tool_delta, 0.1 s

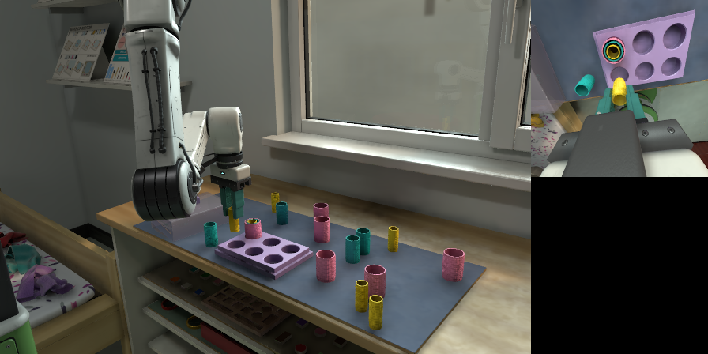R -103 424 1041, 0 100 0, 74 0 -67, 25. Base. Camera 549, -2 31 95, 100 5 0

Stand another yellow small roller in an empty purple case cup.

R500501537500500500496
